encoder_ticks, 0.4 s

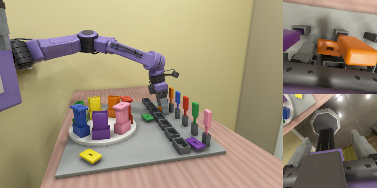R joints 152 44 70 116 100 117 -153, 334 -130 1177, 0 0 -100, 0 -100 0, 94. L joints 109 47 54 74 -58 -75 -120, 633 371 899, 20 6 -98, 28 -96 0, 66. Torso joints 720. Base. Camera 646 -385 1174, -14 95 -27, 99 14 -1
3782,2545,2842,3369,3190,3378,312,94,3288,2588,2666,2892,1389,1191,685,66,720,0,0,2048

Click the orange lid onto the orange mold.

3782,2545,2842,3369,3190,3378,312,94,3288,2589,2666,2894,1389,1191,686,43,720,0,0,2048
